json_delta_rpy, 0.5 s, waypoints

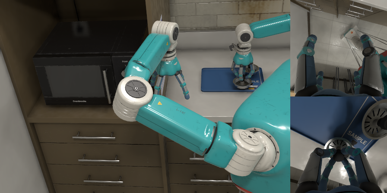R 411 -420 70, 0 -1 -100, -95 -32 1, 22, tips 0 -17 122, 17 0 122, 0 18 122, -18 0 122. L 404 109 305, 0 0 -100, 0 -100 0, 126, tips 0 73 123, 73 0 123, 0 -73 123, -73 0 123. Base. Camera -323 985 1073, 57 -59 -57, -76 -64 -9

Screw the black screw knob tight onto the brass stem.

{"right": {"position": {"x": -0.6, "y": -0.9, "z": -9.9}, "rotation": {"roll": 0.2, "pitch": -0.4, "yaw": -65.4}, "grip": 0.05, "thumb": {"thumb_x": 0.0, "thumb_y": 18.3, "thumb_z": -10.8}, "index": {"index_x": -27.2, "index_y": 0.0, "index_z": -17.7}, "middle": {"middle_x": 0.0, "middle_y": -27.1, "middle_z": -17.2}, "ring": {"ring_x": 26.2, "ring_y": 0.0, "ring_z": -16.6}}, "left": {"position": {"x": 0.6, "y": -0.5, "z": -0.4}}}
